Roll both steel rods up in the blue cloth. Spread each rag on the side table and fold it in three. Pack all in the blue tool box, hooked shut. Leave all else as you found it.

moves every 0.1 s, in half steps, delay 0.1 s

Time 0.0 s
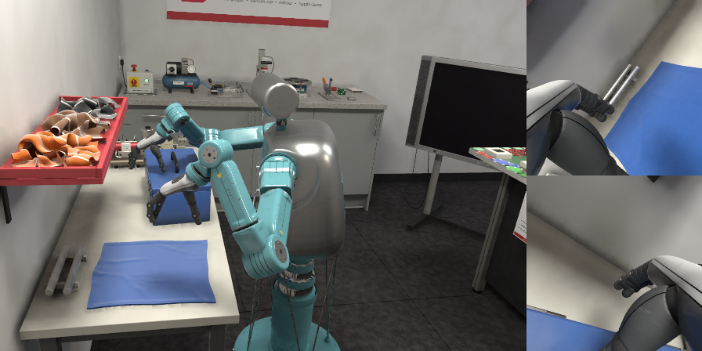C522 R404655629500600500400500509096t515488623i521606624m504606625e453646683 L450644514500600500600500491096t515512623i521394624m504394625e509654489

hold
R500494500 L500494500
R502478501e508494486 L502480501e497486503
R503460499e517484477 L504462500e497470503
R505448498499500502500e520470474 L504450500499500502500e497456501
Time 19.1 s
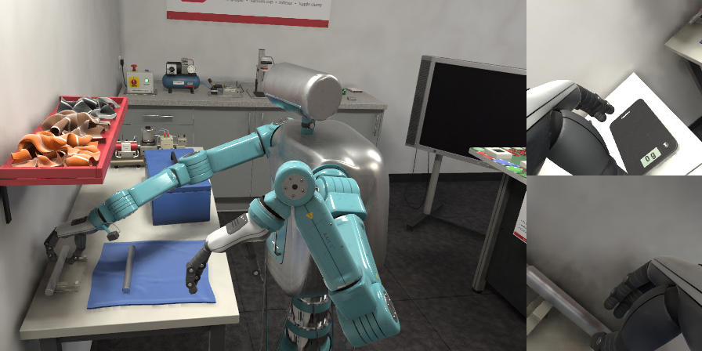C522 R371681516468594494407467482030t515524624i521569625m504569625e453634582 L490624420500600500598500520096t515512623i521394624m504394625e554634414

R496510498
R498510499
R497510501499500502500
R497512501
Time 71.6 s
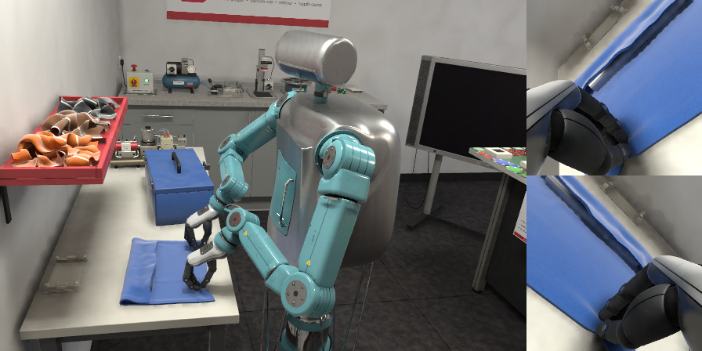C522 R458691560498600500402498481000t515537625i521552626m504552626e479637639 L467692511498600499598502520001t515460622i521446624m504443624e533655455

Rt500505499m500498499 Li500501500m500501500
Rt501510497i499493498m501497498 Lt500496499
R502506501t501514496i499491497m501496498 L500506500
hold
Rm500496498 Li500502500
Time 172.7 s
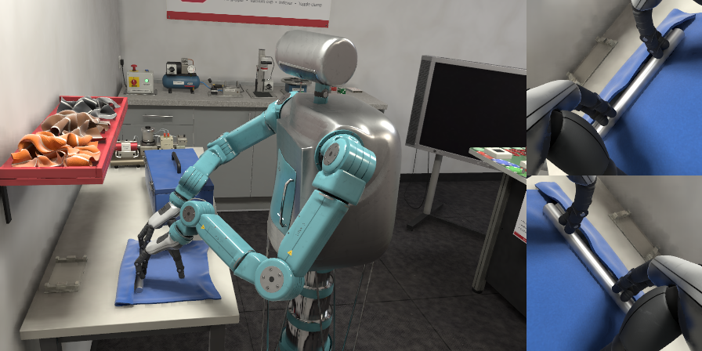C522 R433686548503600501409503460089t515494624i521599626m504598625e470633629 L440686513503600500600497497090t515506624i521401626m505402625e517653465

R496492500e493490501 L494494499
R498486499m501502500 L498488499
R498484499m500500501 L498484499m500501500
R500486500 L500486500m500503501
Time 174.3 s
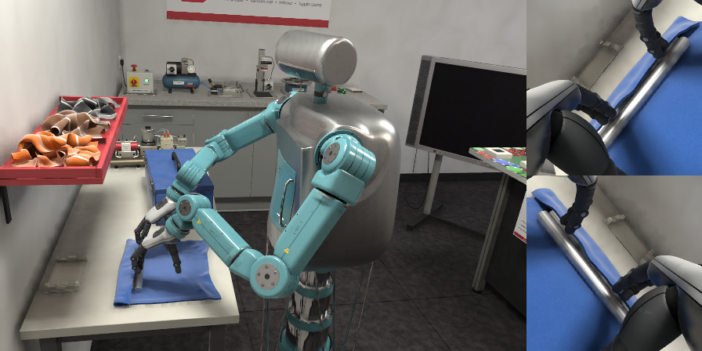C522 R431682548503600501409503460090t515494624i521599626m504599625e469631629 L438682513503600501600497497091t515506624i521401626m504400626e514651465

R481498513499504502500t500512500i500489500m500488500 L487500481500496500500t500488500i500511500m500511500
R476500516499506502500t500511500i500490500m500488500 L483500475499494502500t500488500i500510500m500512500
R472500518499508502500t500511500i500490500m500488500 L478498471499492502500t500488500i500510500m500512500
R470500518499508502500t500511500i500490500m500488500 L476500470499490502500t500488500i500511500m500512500
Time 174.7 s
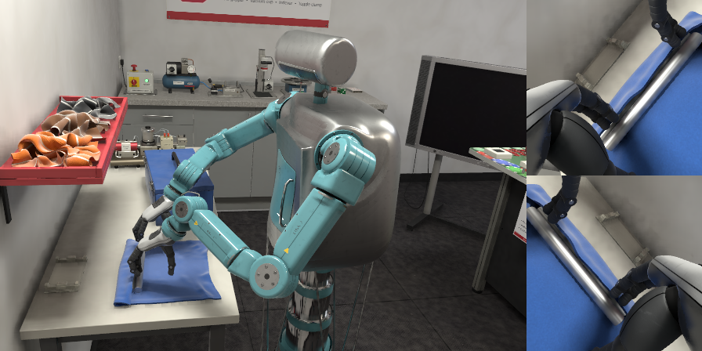C522 R428682550502600501408503462067t515506625i521588626m504588625e469630630 L436682509503600501600497500068t515494624i521412626m505411626e514651464

R470498518499508502500t500510500i500490500m500488500 L478500471499490502500t500489500i500511500m500512500
R470500518499508502500t500510500i500489500m500495500 L479500473499492502500t500490500i500511500m500510500
R473500517499508502500t500508500i500494500m500495500 L478500475499492502500t500498500i500506500m500506500
R474500515499508502500t500503500i500495500m500497500 L478500475499492502500t500498500i500504500m500503500
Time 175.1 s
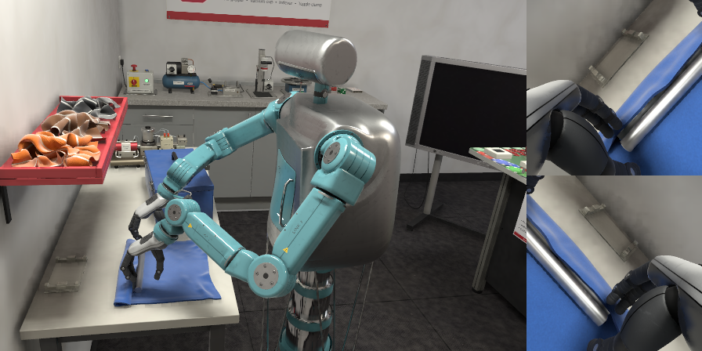C522 R421682554501600500406501467042t515518625i521576626m504574625e469629631 L431682503502600500600498506041t515481624i521425626m505426626e513650463

R475500513499508502500t500499500m500499500 L479500478499492502500i500503500
R475500511499510502500t500504499i500494499m500498499 L481500479499490502500t501492499i500507499m500503499
R478504510500510500500t500502500i500499500m500499500 L480504480499490502500t500499500i500501500m500501500
R478510510500508500500 L480510480499490502500t500499500
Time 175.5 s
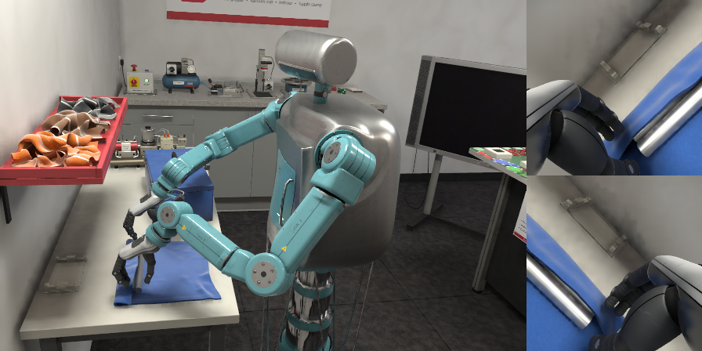C522 R416682557500600500404500473035t515521624i521570626m504572625e468629631 L426682498501600500599499513034t515478624i521431626m505429625e511649463

R482520507500508500500i500502500 L482520486499492502500i500497500
R487528505500508500500 L487528490500494500500e497500501
R492528503 L493528495500496500500
R497524501e502504496 L499522497
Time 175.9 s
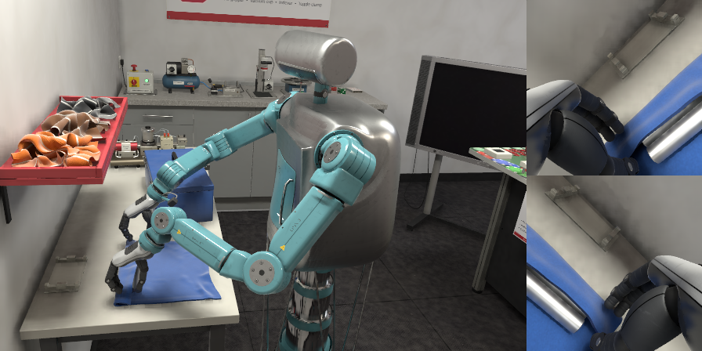C522 R412686558501600500402501479033t515523625i521571625m504571625e468630630 L423686495500600500598500519033t515477624i521430625m505429626e510648464

R500518500e501500498 L502516501
R500512500 L500512500
R500506500
hold
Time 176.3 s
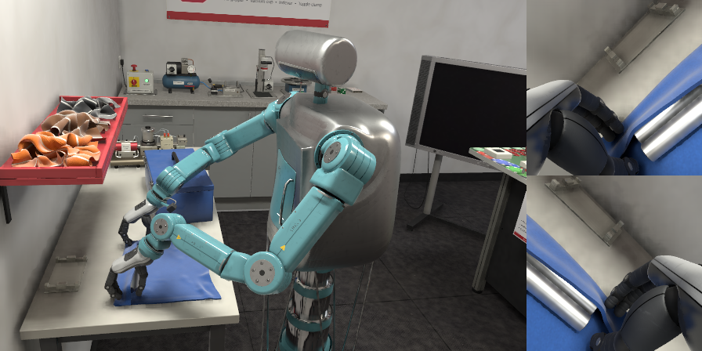C522 R412690559500600500402500480033t515523625i521571625m504571625e469631629 L422690494500600500598500519033t515477624i521430625m505429626e510649464

hold
L500502500
R500502500
L500504500
R500504500
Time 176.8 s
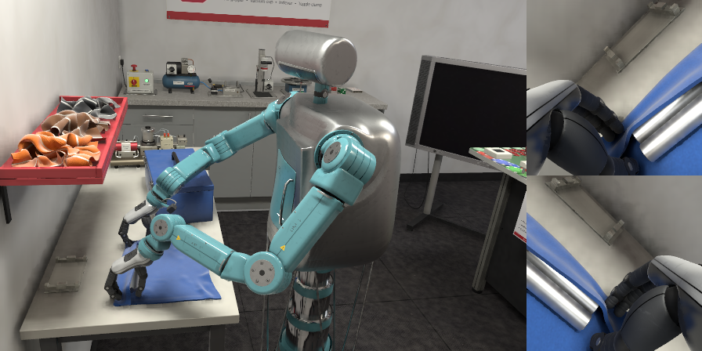C522 R412690559500600500402500480033t515523625i521571625m504571625e469631629 L422690495500600500598500519033t515477624i521430625m505430626e510649464

Lm499499500
hold
Li500499500
hold
Lm500499500
Rt500506500i500495500m500495500 Lt500495500i500504500m500505500
R498500499 L498502499
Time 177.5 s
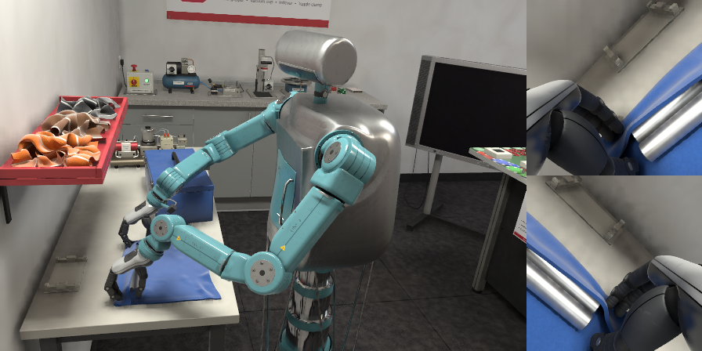C522 R412690558500600500402500480033t515523625i521571625m504571625e469632629 L422690495500600500598500519033t515477624i521429625m504429625e511649464

R496500500t500506500i500495500m500495500 L496502498t500495500i500504500m500505500
R496502500t500505500i500495500m500495500 L496500500t500495500i500504500m500505500
R496502498t500505500i500495500m500495500 L496500500t500496500i500504500m500505500
R496500498t500504500i500495500m500495500 L496500500t500496500i500504500m500505500
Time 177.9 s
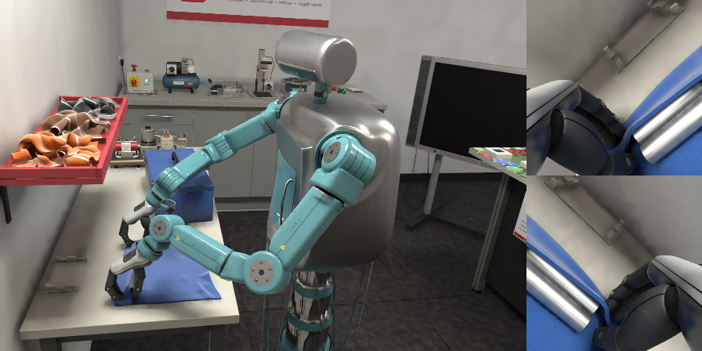C522 R411690558500600500402500480019t515530625i521564626m504564625e469631628 L422690495500600500598500519021t515471624i521435625m504436625e510649465

R494500499t500505500i500494500m500495500 L496500498t500496500i500504500m500505500
Rt500505500i500494500m500495500 L496502498t500496500i500504500m500505500
R496502498t500505500i500494500m500495500 L495502498t500496500i500504500m500505500
R496504498t500505500i500494500m500495500 Lt500496500i500504500m500505500
